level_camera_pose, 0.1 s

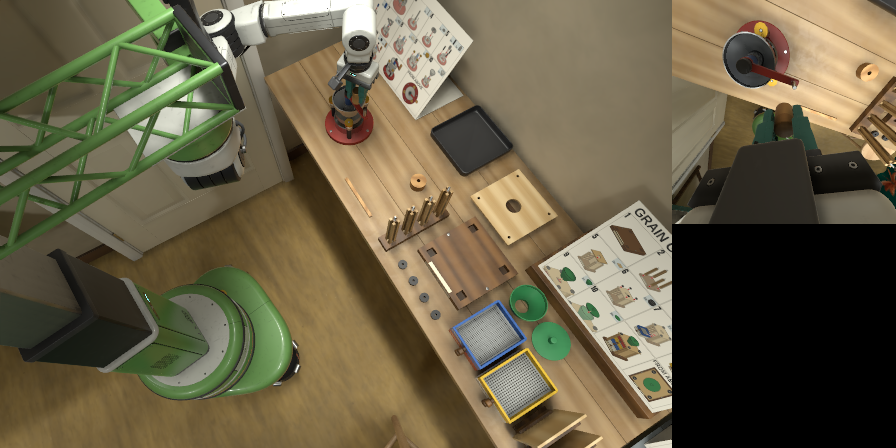R 16 946 744, -2 100 2, 87 3 -48, 24. Base. Camera 1203, -4 93 37, 100 4 0
R504737436498600502587503452024 B500500500

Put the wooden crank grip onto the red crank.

R510740438498600504593504464000
